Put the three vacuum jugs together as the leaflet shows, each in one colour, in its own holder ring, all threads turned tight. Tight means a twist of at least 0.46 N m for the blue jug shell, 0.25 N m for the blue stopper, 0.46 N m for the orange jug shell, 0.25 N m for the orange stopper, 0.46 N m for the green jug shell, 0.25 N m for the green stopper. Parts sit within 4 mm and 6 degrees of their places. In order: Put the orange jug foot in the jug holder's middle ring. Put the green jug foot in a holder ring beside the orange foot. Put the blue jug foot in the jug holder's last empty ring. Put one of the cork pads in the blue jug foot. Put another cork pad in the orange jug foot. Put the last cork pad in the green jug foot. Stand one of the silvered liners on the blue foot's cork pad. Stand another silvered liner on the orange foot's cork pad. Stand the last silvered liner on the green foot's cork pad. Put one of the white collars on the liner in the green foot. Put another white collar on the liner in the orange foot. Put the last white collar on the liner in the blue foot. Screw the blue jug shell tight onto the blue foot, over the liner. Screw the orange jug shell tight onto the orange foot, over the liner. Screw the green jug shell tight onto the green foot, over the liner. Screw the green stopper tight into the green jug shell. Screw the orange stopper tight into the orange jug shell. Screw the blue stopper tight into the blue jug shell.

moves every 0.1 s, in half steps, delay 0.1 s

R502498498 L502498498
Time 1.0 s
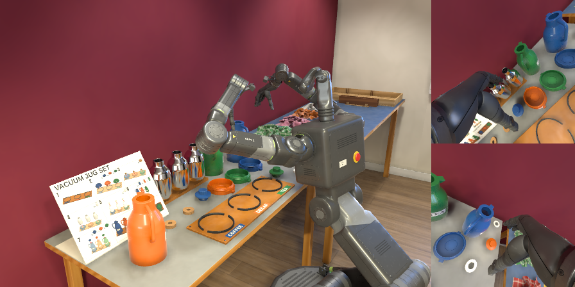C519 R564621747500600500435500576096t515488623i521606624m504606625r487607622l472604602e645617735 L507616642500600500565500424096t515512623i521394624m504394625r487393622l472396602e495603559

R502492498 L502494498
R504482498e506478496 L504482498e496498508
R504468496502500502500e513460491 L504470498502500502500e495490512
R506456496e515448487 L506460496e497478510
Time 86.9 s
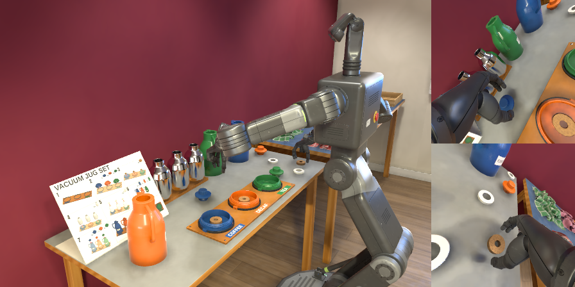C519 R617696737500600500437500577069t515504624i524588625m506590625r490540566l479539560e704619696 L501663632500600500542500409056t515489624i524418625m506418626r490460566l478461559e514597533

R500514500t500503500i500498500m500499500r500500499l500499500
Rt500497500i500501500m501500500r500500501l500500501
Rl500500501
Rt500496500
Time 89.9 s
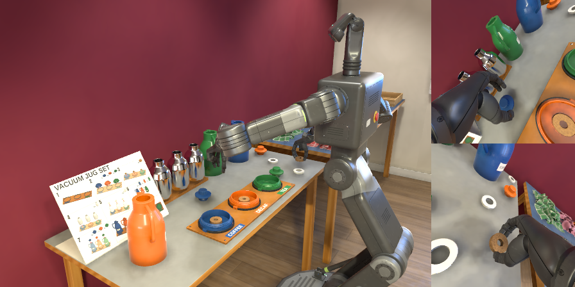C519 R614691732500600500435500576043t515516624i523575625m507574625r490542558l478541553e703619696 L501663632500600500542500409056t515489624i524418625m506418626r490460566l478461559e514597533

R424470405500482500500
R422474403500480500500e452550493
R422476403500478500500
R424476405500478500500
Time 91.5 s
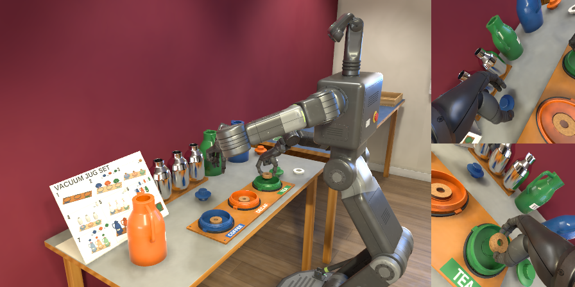C519 R559686664500600501407500536043t515516624i523575625m507574625r490542558l478541552e656652679 L501663632500600500542500409056t515489624i524418625m506418626r490460566l478461559e513597533

hold
hold
hold
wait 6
R504512502
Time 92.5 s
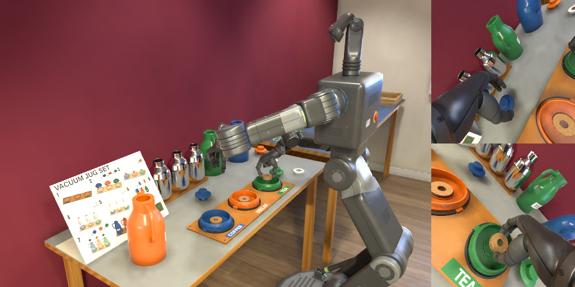C519 R559687664501600500406501535043t515516624i523575625m507574625r490542558l478541552e657652679 L501663632500600500542500409056t515489624i524418625m506418626r490460566l478461559e514597533

R504524504
R502532504
R502532502
R502526500
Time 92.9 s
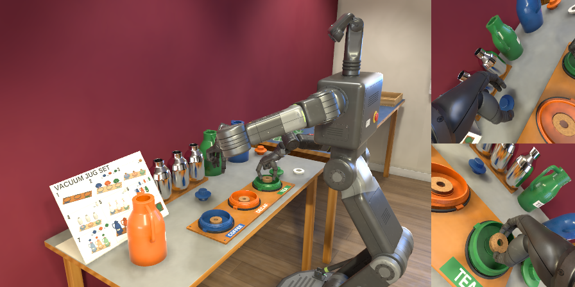C519 R559691664501600500406501535043t515516624i523575625m507574625r490542558l478541552e658652678 L501663632500600500542500409056t515489624i524418625m506418626r490460566l478461559e514597533

R502518500
hold
hold
hold
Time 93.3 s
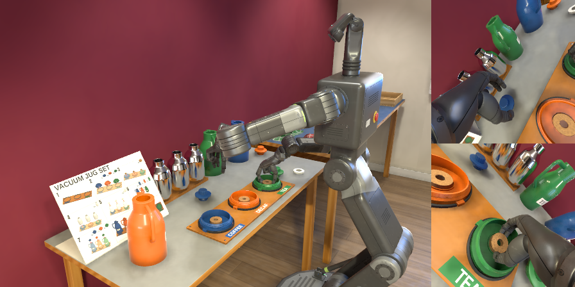C519 R560695664501600500406501535043t515516624i523575625m507574625r490542558l478541552e658652677 L501663632500600500542500409056t515489624i524418625m506418626r490460566l478461559e514597533

R502500502t501504500i500498500m500498500
Rt500499500i500499500m500499500
Ri500501500m500501500
Rt500499500i500502500m500502500
Rt500498500i500503500m500503500
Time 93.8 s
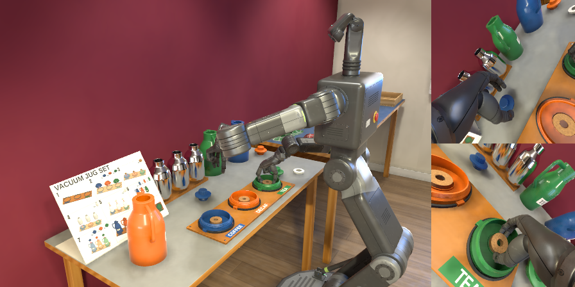C519 R560695664500600500406500535045t515514624i524575625m507574625r490542558l478541552e659652677 L501663632500600500542500409056t515489624i524418625m506418626r490460566l478461559e514597533

Rt500497500i500503500m500504500
Rt500497500i500504500m500508500r500500502l500499502
Rt500499500i500504500m500509500l501498503
Rr500499506l501498503
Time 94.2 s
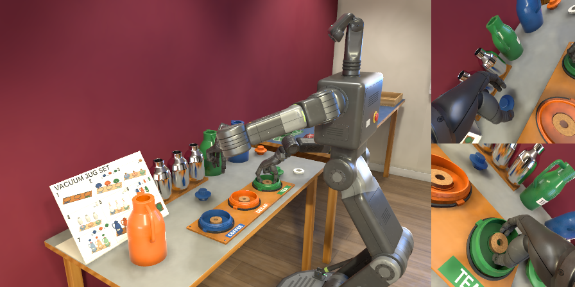C519 R560696664501600500407501535053t515511624i524580625m507580625r490542559l478540554e659652677 L501663632500600500542500409056t515489624i524418625m506418626r490460566l478461559e514597533

R500498500m500503501l501498503
Rr500499505l500500502
Rm499502501l500500502
hold
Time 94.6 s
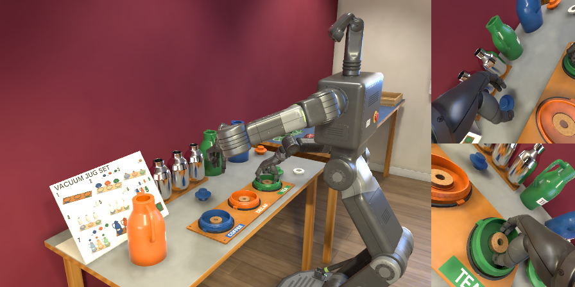C519 R560696664501600500407501536055t515512624i524582625m507582626r490540565l479539557e659652677 L501663632500600500542500409056t515489624i524418625m506418626r490460566l478461559e513597533

Rl500500502
Rm500502500
R500496502 L498498502t500502500i500497500m500497500
R500484502 L484490501500498500500t500506500i500494500m500494500
R500466502 L466482502500492500500
R493444510500502500500 L436468500502484500500
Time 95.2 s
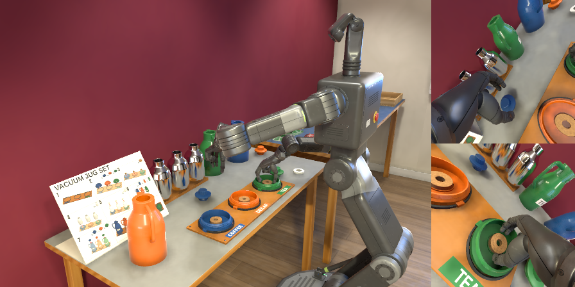C519 R559694664500600500406500535056t515512624i524582625m506583626r490540566l479539559e658652678 L499662632500600500543500409063t515492625i524414625m506414626r490460566l478461559e513597533

R485430521500504500500m500499500 L410458500500474500500
R465438550500506500500e456486529 L390450501500464500500
R453454577500510500500e452480537 L382446503500458500500
R474460599500512500500 L378444502500452502500
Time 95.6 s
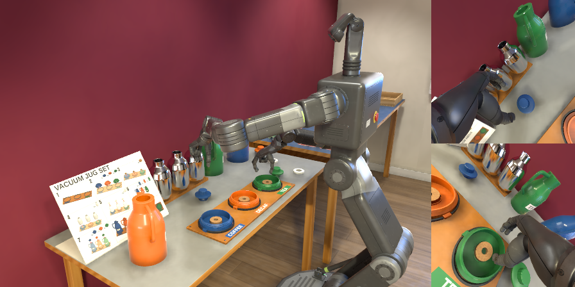C519 R554682671500600500408500539055t515512624i524582625m506583626r490540566l479539559e653651681 L479653632500600500560500420067t515494624i524412625m506412626r490460566l478461559e512594536

R509458605500514500500 L378444502500450502500
R548458599500516500500 L378444502500450502500e488476561
R571456587500516502500 L378446500500454502500e490474571
R586458573500516502500 L384458501500460502500e495482580
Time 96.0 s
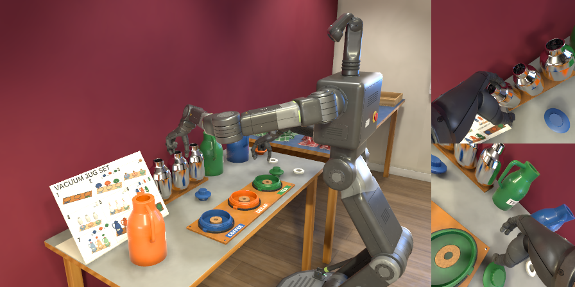C519 R557673692500600500412500548055t515512624i524582625m506582626r490540566l479539559e653645690 L453643632500600500584500445067t515494624i524412625m506412626r490460566l478461559e509590546

R592460570502516500500 L394474499500468502500e499488586
R586464562500512500500 L424498499500478502500
R575468551500508500500 L456514499500488502500
R556474538500506500500 L480516499
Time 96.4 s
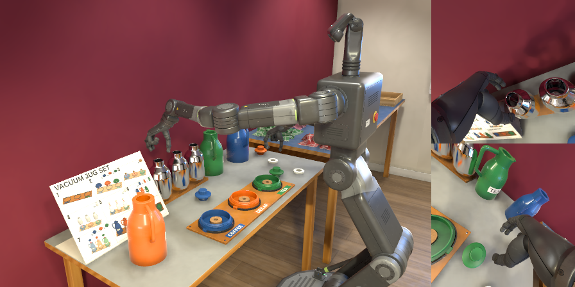C519 R575666706499600500417499556055t515512624i524582625m506582626r490540566l479539559e670639697 L434639632501600501593499463067t515494624i524412625m506412626r490460566l478461559e509587562

R537484522 L494504498500498504500
R519492511500502498500
hold
L502500500
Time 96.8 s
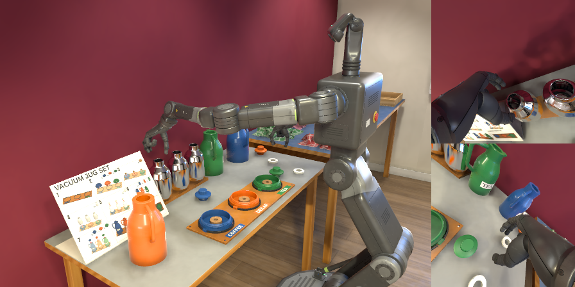C519 R582663710500600500419500558055t515512624i524582625m506582626r490540566l479539559e679634700 L432641632499600501594501465067t515494624i524412625m506412626r490460566l478461559e509588565

hold
hold
hold
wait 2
R502496498
